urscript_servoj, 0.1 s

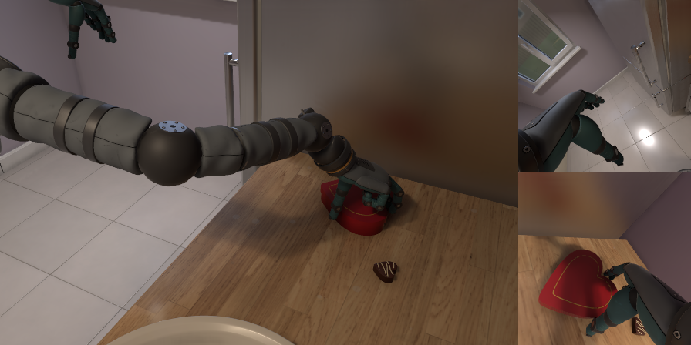R joints 24 81 -33 65 59 -45 46, 409 -643 945, 5 -3 -100, 60 -80 6, 96, tips 15 -10 124, 24 104 125, 6 104 125, -10 42 59, -22 40 54. L joints 105 20 -77 109 72 -101 85, 427 -6 1162, 0 0 -100, -100 0 0, 96, tips 15 12 123, 21 -106 124, 4 -106 125, -13 -107 122, -28 -104 102. Torso joints 789. Camera -289 -777 1492, 74 38 -56, 45 -89 0
servoj([0.4112, 1.4220, -0.5796, 1.1262, 1.0314, -0.7937, 0.8095]) # right
rq_move(0) # right
set_thumb([0.015, -0.010, 0.124]) # right
set_index([0.024, 0.104, 0.125]) # right
set_middle([0.006, 0.104, 0.125]) # right
set_ring([-0.010, 0.042, 0.059]) # right
set_little([-0.022, 0.040, 0.054]) # right
servoj([1.8302, 0.3574, -1.3507, 1.9091, 1.2498, -1.7582, 1.4806]) # left
rq_move(0) # left
set_thumb([0.015, 0.012, 0.123]) # left
set_index([0.021, -0.106, 0.124]) # left
set_middle([0.004, -0.106, 0.125]) # left
set_ring([-0.013, -0.107, 0.122]) # left
set_little([-0.028, -0.104, 0.102]) # left
set_torso([0.789])

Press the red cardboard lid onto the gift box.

rq_move(1) # right
set_ring([-0.010, 0.041, 0.065]) # right
set_little([-0.021, 0.039, 0.058]) # right
